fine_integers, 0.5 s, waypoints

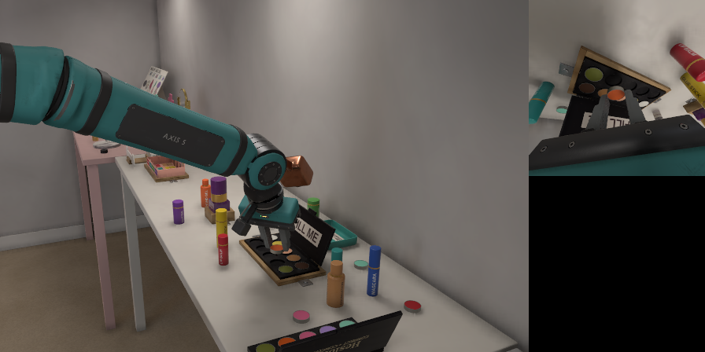R 724 1 57, 40 17 -90, -40 91 -1, 29. Camera 79 -654 492, 65 70 -30, 73 -68 0
72411,92,5702,-5599,26423,1195,2904

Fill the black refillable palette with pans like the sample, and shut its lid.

72301,-106,4442,-5596,26429,1202,2701
